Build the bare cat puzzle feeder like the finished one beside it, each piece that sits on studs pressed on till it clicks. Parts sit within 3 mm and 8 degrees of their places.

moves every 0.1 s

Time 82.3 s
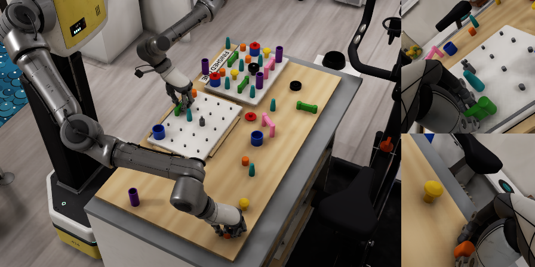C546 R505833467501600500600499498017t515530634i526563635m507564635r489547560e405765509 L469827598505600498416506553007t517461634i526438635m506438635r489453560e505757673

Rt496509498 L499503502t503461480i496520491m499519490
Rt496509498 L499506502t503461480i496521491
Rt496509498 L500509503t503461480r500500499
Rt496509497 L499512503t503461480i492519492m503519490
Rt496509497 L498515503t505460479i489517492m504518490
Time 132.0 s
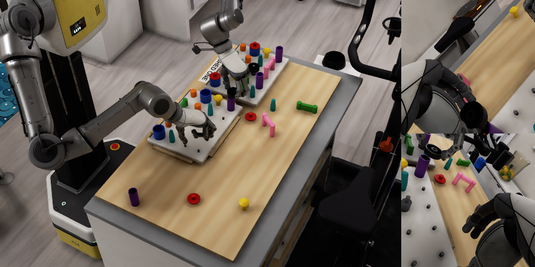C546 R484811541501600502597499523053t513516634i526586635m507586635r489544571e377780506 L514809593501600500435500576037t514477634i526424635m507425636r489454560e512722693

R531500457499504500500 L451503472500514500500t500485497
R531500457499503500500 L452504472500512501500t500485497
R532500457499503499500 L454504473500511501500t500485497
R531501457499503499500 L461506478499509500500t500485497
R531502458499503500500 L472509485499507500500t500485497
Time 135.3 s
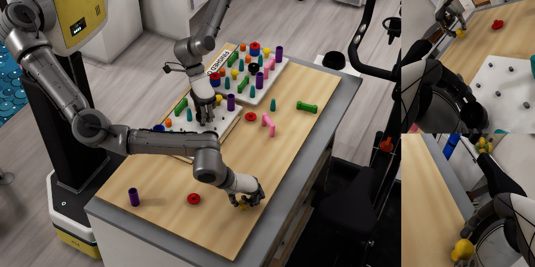C546 R519828491500600500599500512031t515526634i526574635m507572635r489544571e411765514 L488821579500600500453500588037t514477634i526424635m507425636r489454560e512735674

Rt501503500i500496500m500495500 L500506501t499485497
Rt500501500i500496500m500498500 L499503501t499485497
Rt500499500i500496500m500501500 L499501501t499485497
Ri500496500 Lt499485497
Rt500501500i500501500m500499500 Lt499485497
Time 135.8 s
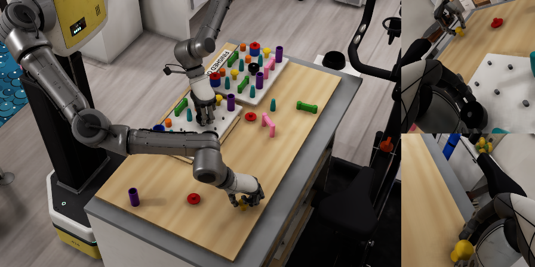C546 R519828491500600500599500512029t514525634i526569635m507571636r489544571e411765514 L488823579500600500453500588037t514477634i526424635m507425636r489454560e511736674

Rt501507499i500499499m500496499r500500499 Lt499485497
Rt501510498i499498499m500495498r500500497 Lt499485497
Rt501509498i499496499 Lt499485497
Rt501509498i499496499m500495498r500500497 Lt499485497
Rt500509498i500495499r500500497 Lt499485497
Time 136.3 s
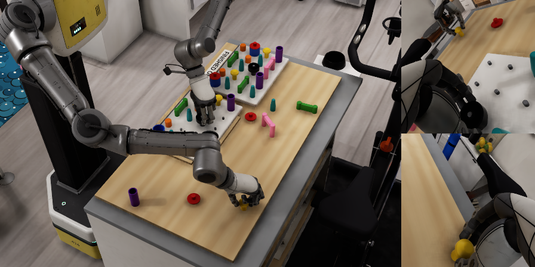C546 R519828491500600500599500512026t515528634i525569635m507570635r489544568e411765514 L488822579500600500453500588037t514477634i526424635m507425636r489454560e511736674

Rt500509498r500500497 Lt499485497
Rt500509498r500500497 Lt499485497
Rt500510498i499495499r500501497 Lt499485497
Rt500510498m499494498r500501497 Lt499485497i499507498
Rt500511498r500501497 Lt499485497
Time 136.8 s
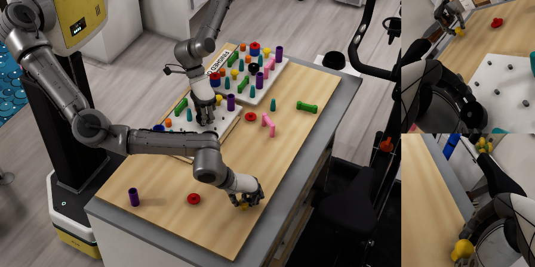C546 R519828491500600500599500512025t515528634i526569635m507569635r489545563e411765514 L488822579500600500453500588037t514477634i526424635m507425636r489454560e511736674

Rt500511497 Lt499485497
Rt500511497r500501498 Lt499485497i499507499
Rt500511497 Lt499485497
Rt500511498i499494498r500502499 Lt499485497
Rt500512498 Lt499485497
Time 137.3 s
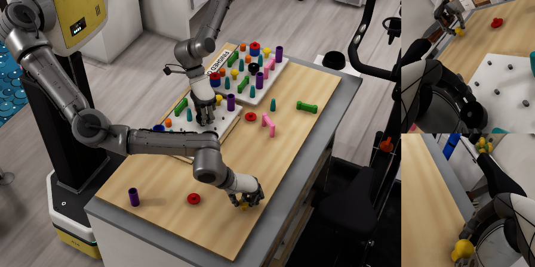C546 R519828491500600500599500512025t515528634i526569635m506569635r489546560e411765514 L488822579500600500453500588037t514477634i526424635m507425636r489454560e511736674

Rt500512497 Lt499485497
Rt500513497 Lt499485497
Rt500513497m500494498 Lt499492499i500504500m500504499
Rt500513497i499494498 L499498501t500499500i500501500m500501500
Rt500513497 Lt500501500i500499500m500499500
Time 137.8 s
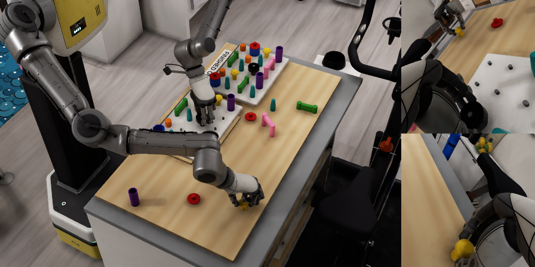C546 R519828491500600500599500512025t515528634i526569635m506569635r489547560e411765514 L488822579500600500453500588039t514479634i526424636m507424636r489454560e511736674

Rt500513497
Rt500513497 Lt500501500i500499500m500499500
R498498501t500513497 Li500499500m500499500
Rt500513497 L501495500t499504500i500495500m500496500
Rt500513497 L504488500500498500500t499506500i499492500m500491500r500502505
Rt500513497 L510483500500493500500t499505500r500503507
